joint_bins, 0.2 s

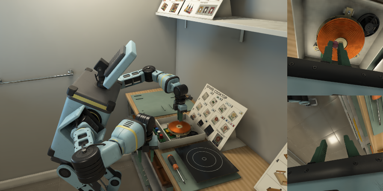R joints 150 73 -113 134 -76 90 -33, 352 -309 151, -1 1 -100, 100 5 -1, 44. L joints 127 26 -105 84 101 -82 73, 568 143 100, 0 1 -100, 31 -95 -1, 14. Torso joints 411. Base. Camera 395 -1115 855, -5 91 -42, 100 3 -4

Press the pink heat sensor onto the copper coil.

128 128 128 128 128 128 128 102 124 122 128 127 125 131 136 1 128 128 128 128
